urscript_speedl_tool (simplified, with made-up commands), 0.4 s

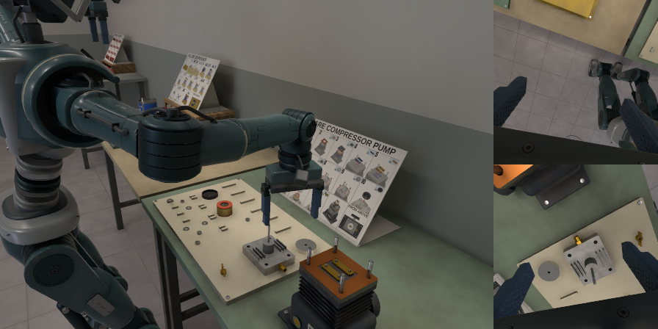R 99 417 670, 0 100 0, -97 -1 -26, 104. L -516 93 1309, 0 100 0, 60 0 -80, 110. Base. Camera 605, 0 40 92, 100 0 0

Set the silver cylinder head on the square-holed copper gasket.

right: speedl(in_tool([-0.182, 0.041, 0.141, -0.01, 0.02, 0.39]), a=5)
right: rq_move(15)
left: speedl(in_tool([0.000, 0.000, 0.000, 0.00, 0.00, 0.00]), a=5)
left: rq_move(0)
set_base([0.000, 0.000, 0.000])
